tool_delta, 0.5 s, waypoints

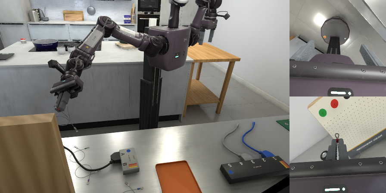R -277 337 509, 5 33 -94, -91 41 9, 4. L 373 210 1081, 0 100 0, -69 0 -73, 110. Base. Camera 655, 2 49 87, 100 -4 0

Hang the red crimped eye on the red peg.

R552525536506528450496 L500500500 B500500500
